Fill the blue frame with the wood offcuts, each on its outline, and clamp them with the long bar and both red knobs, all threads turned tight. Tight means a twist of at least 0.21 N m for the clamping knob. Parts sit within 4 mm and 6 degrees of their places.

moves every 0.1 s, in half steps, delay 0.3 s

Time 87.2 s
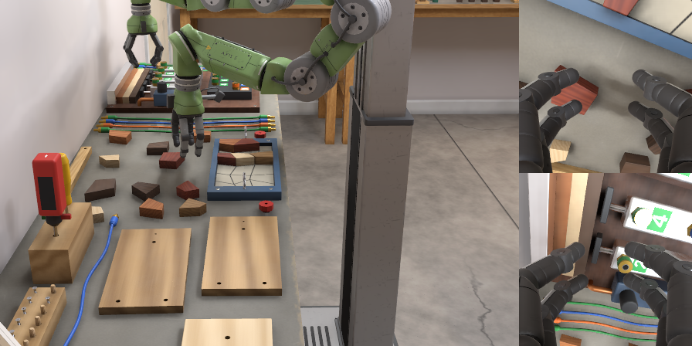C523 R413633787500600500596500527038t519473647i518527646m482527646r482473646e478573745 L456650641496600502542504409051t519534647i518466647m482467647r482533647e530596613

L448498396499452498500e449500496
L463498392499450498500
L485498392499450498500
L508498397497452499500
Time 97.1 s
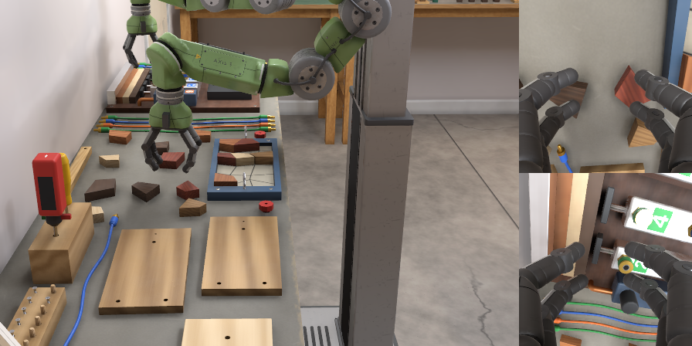C523 R412634787500600500596500527038t519473647i518527646m482527646r482473646e478574745 L448648615498600503598503483055t519536647i518465647m482465647r482535646e527596613

L502494388498532501500
L524494384497532503500
L538496385496532501500
L545494389496534501500
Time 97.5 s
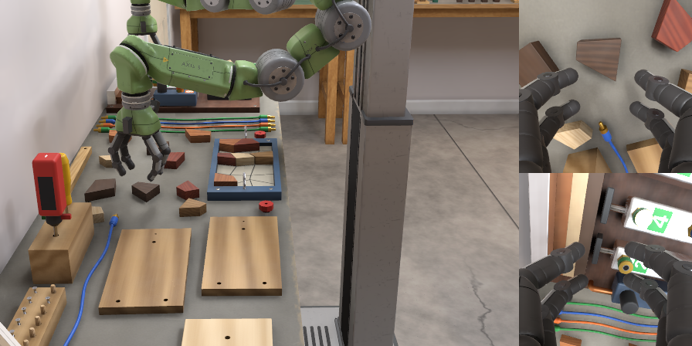C523 R413634787500600500596500527038t519473647i518527646m482527646r482473646e478574745 L439646596499600503591502459055t519536647i518465647m482465647r482535646e515596610

L551496393498534501500
L559496396497532499500
L565494400497532499500
L571496407496532500500
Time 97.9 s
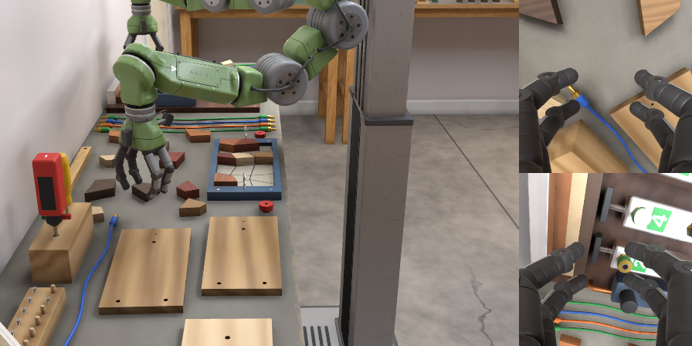C523 R413633787500600500596500527038t519473647i518527646m482527646r482473646e478574745 L449645570498600503576503435055t519536647i518465647m482465647r482535646e516597606

L576496420496532500500
L578496434497534499500
L573496462497534497500
L565496486497532497500
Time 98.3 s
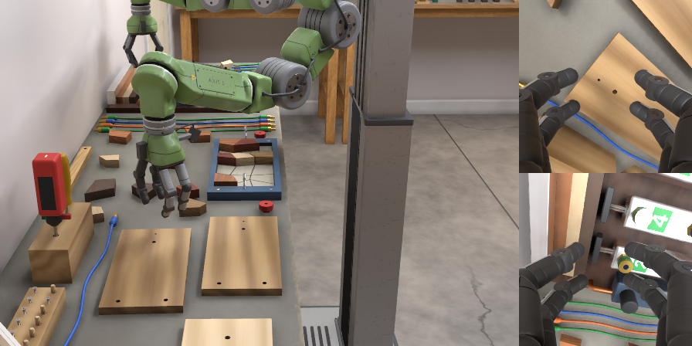C523 R413633787500600500596500527038t519473647i518527646m482527646r482473646e478573745 L463644551498600502557502418055t519536647i518465647m482465647r482535646e518598602

L548500501497524499500
L530500506497516499500
L515500505
hold
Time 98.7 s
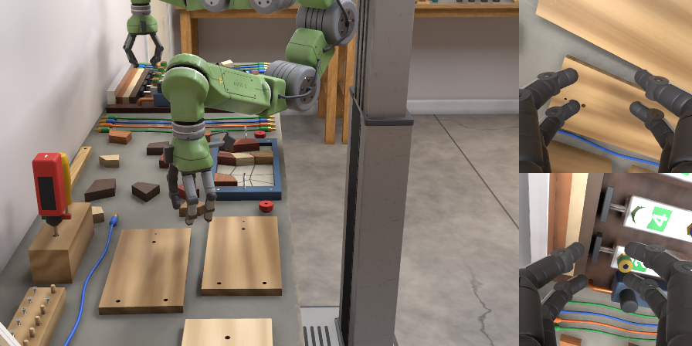C523 R413633787500600500596500527038t519473647i518527646m482527646r482473646e478573745 L474643547499600501540501408055t519536647i518465647m482465647r482535646e522600604

L502500499
hold
hold
B500496500
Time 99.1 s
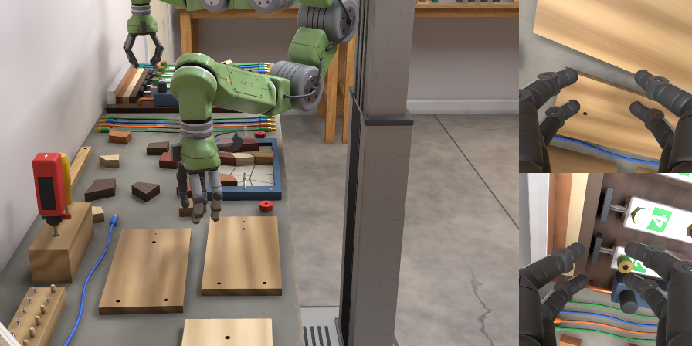C523 R413633787500600500596500527038t519473647i518527646m482527646r482473646e477573745 L476643548500600500537500407055t519536647i518465647m482465647r482535646e523600605

B500488500
B500479500
B500471501
B500464501
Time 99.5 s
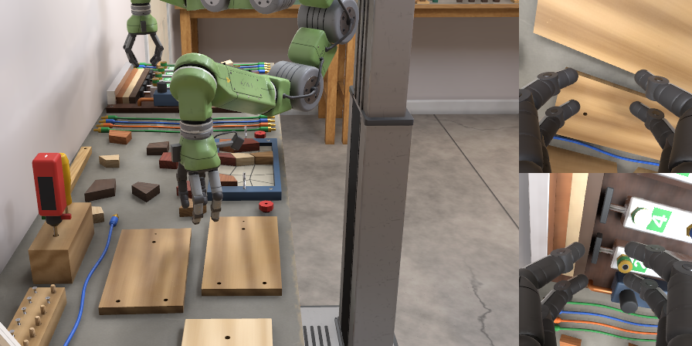C523 R413633789500600501596500527038t519473647i518527646m482527646r482473646e477574747 L476644550500600500537500407055t519536647i518465647m482465647r482535646e523600608

B500457500
B500451500
B500447501
B499443501
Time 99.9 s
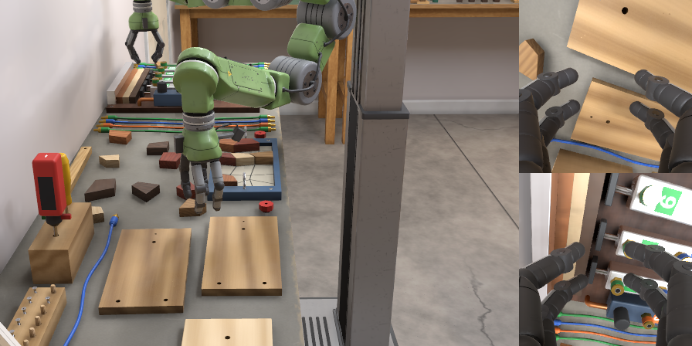C523 R412633807500600500596500527038t519473647i518527646m482527646r482473646e477573762 L476643567500600500537500407055t519536647i518465647m482465647r482535646e523600623

B499440501
B500438501
B500439501
B500440501
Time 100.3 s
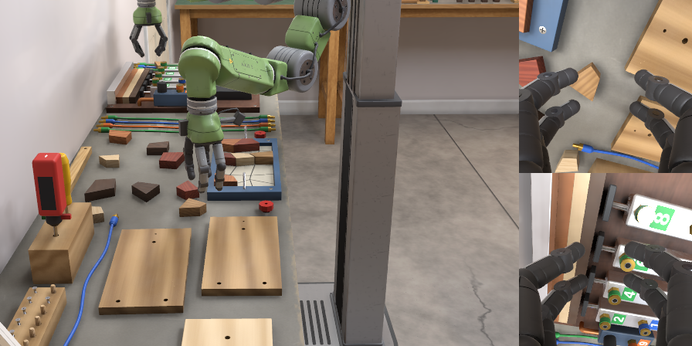C523 R411633828500600500596500527038t519473647i518527646m482527646r482473646e477574786 L476643589500600500538500407055t519536647i518465647m482465647r482535646e523600647

B500441501
B500444501
B500449501
B500455500
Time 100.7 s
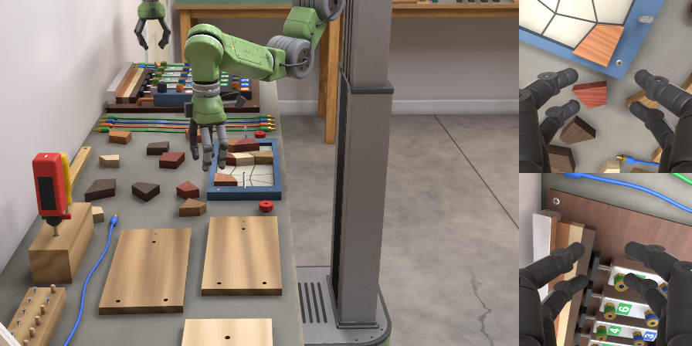C523 R410634858500600500596500528038t519473647i518527646m482527646r482473646e476573813 L475643619500600500538500408055t519536647i518465647m482465647r482535646e522600673

B500461500
B500468500
B500475501
B499484501
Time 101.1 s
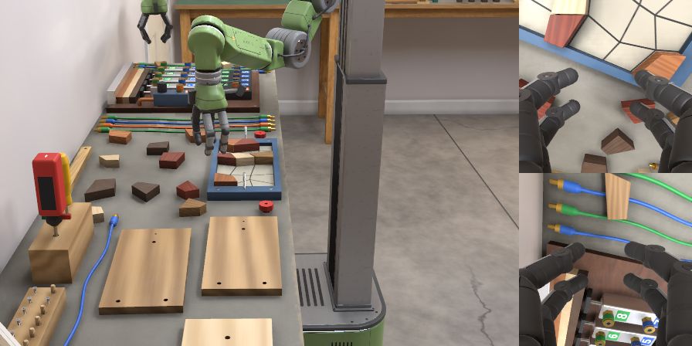C523 R410634875500600500596500528038t519473647i518527646m482527646r482473646e475574833 L475643636500600500538500408055t519536647i518465647m482465647r482535646e522600693

B499492500
hold
hold
hold
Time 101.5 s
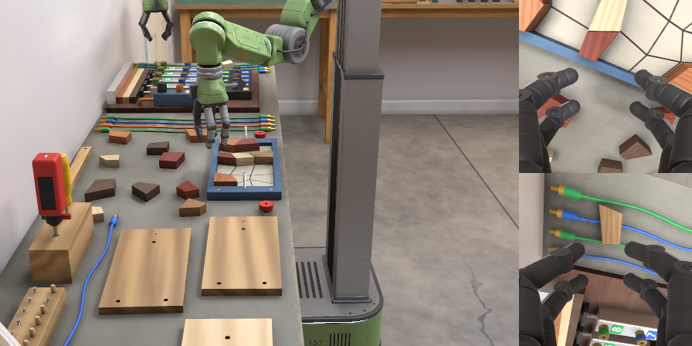C523 R409634883500600500596500528038t519473647i518527646m482527646r482473646e475574840 L475643644500600500538499408055t519536647i518465647m482465647r482535646e522600701

hold
hold
hold
hold
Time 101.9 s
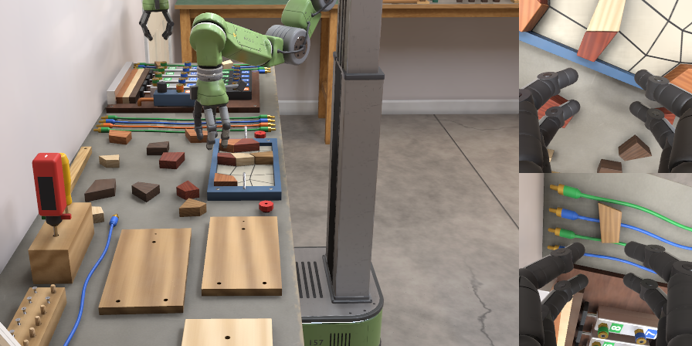C523 R410633882500600500596500528038t519473647i518527646m482527646r482473646e475573840 L475643643500600500538500408055t519536647i518465647m482465647r482535646e522600701

hold
hold
R504506499t500496500i500504500m500504500r500496500
R503520503i500505500
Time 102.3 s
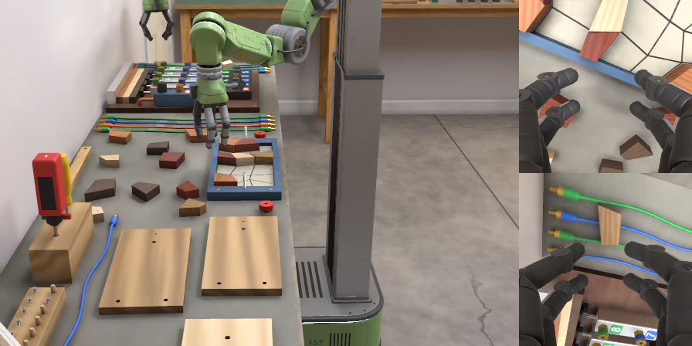C523 R410634882500600500596500528038t519473647i518527646m482527646r482473646e475573841 L475643643500600500538500408055t519536647i518465647m482465647r482535646e522600701

R505536507i500504500
R506548511500502500500m500502500
R508554510
R507548508
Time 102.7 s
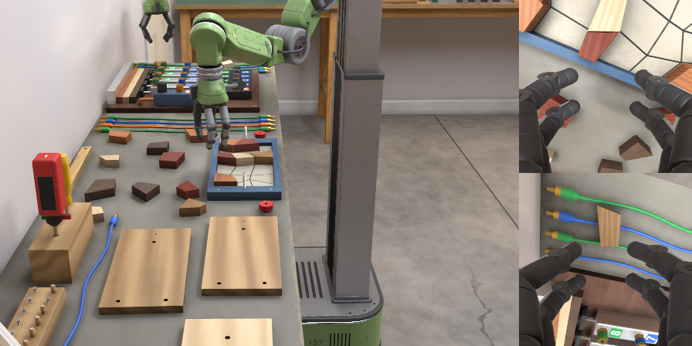C523 R410638883500600500596500528045t519469647i518531646m482530646r482469646e475575841 L475643643500600500538500408055t519536647i518465647m482465647r482535646e522600701

R505534507
R504522505
hold
hold
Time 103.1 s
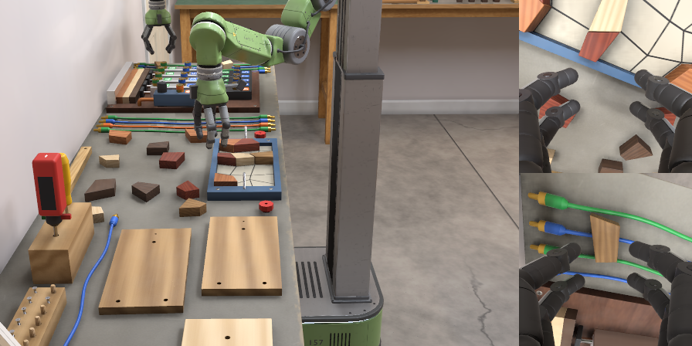C523 R411649885500600500596500527046t519469647i518531646m482531646r482469646e475578842 L475643643500600500538500408055t519536647i518465647m482465647r482535646e522600701

hold
hold
hold
R502498495
hold
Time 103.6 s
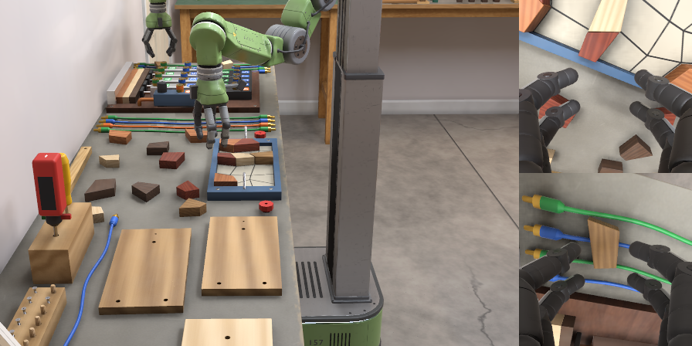C523 R411650885500600500596500527046t519469647i518531646m482531646r482469646e475579842 L475643643500600500538500408055t519536647i518465647m482465647r482535646e522600701

hold
hold
R503512501
R501528504
R500536504
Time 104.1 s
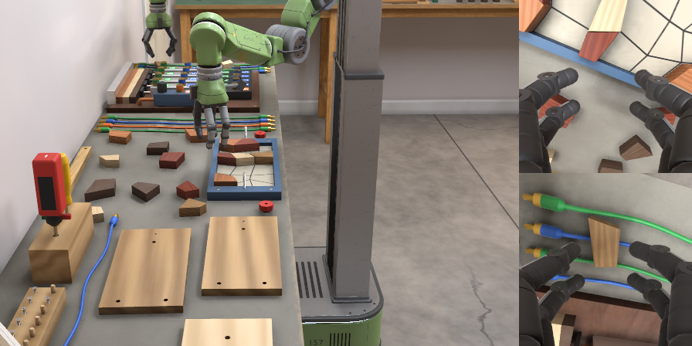C523 R411649885500600500596500527046t519469647i518531646m482531646r482469646e475579842 L475643643500600500538500408055t519536647i518465647m482465647r482535646e522600701

R501536502
R502530499
R502520499
hold
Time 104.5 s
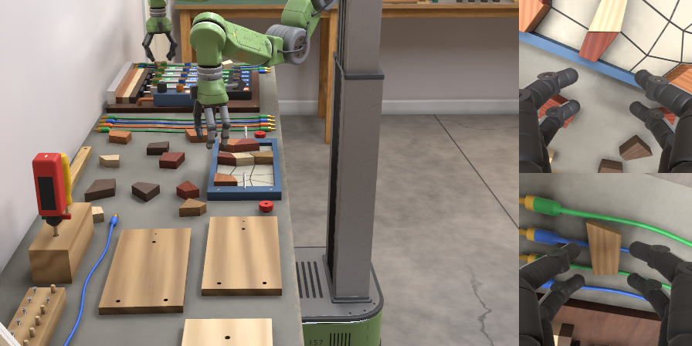C523 R411656885500600500596500527046t519469647i518531646m482531646r482469646e474580843 L475643643500600500538500408055t519536647i518465647m482465647r482535646e522600701

hold
hold
Rt500506500i500495500m500495500r500505500
Rt500512500i500489500m500489500r500511500
